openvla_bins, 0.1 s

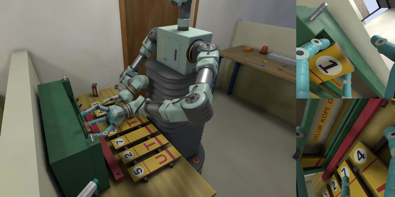R -208 71 1014, -70 71 -5, 49 52 70, 142, tips 0 -82 147, 71 41 147, -71 41 147. L -235 108 688, -84 32 -44, -8 -87 -48, 86, tips 0 59 147, 37 -20 149, -48 -23 147. Base. Camera 764, 0 -84 -55

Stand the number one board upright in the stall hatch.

128 128 128 128 128 128 255 128 131 128 126 127 128 130 127 128 128 128 128 128 128 128 127 128 128 128 130 127 129 126 127 128 128 128 128
